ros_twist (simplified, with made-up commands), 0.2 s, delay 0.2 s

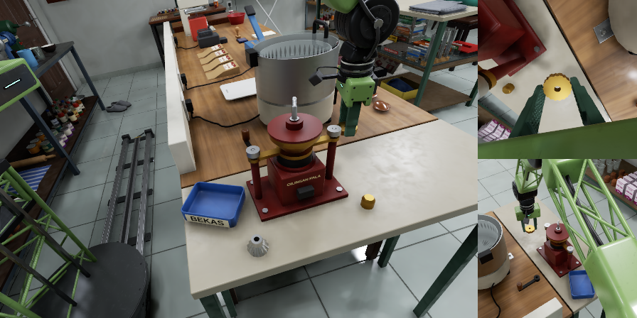R 1005 49 100, -1 0 -100, 9 100 0, 46. Base. Camera 788 -480 461, -8 78 -62, 99 0 -13

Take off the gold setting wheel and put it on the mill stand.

twist: {linear: {x: 0.009, y: 0.004, z: -0.160}, angular: {x: 0.01, y: -0.01, z: 0.00}}
gripper: {position: 0.039}
cmd_vel: {linear: {x: 0.000, y: 0.000}, angular: {z: 0.00}}
